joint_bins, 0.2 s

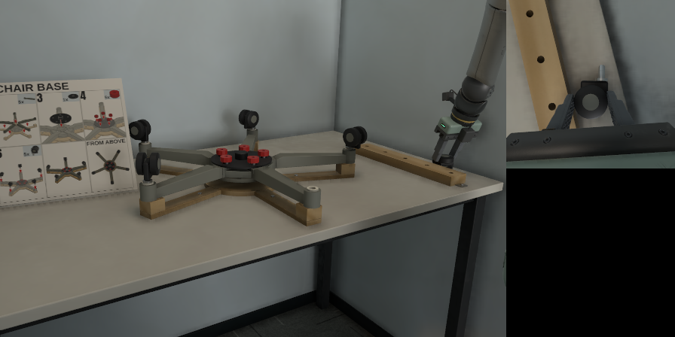R joints 46 38 -12 111 54 18 110, 383 -444 47, 31 -21 -93, -56 -83 0, 49. Torso joints 460. Camera 75 974 427, 54 -79 -30, -82 -57 1

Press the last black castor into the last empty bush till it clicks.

126 126 125 128 126 130 130 90 128
